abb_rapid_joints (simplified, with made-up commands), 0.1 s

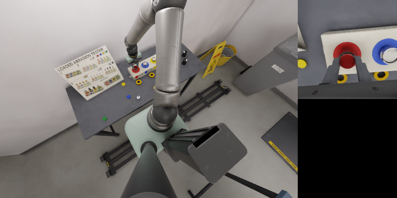R joints 34 40 31 113 -34 36 18, 506 -78 97, 1 0 -100, 1 -100 0, 31. Torso joints 534. Base. Camera -20 120 755, 31 -20 -93, -53 -85 0
MoveAbsJ [34.4,39.6,31.0,113.1,-33.6,36.1,18.3], v10, fine, tool0;
g_MoveTo 31.1;
Set_torso [534.0];
Set_base [0.0,0.0,0.0];

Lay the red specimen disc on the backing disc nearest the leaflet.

MoveAbsJ [33.9,40.2,30.4,113.1,-34.1,35.4,18.7], v40, fine, tool0;
g_MoveTo 27.2;
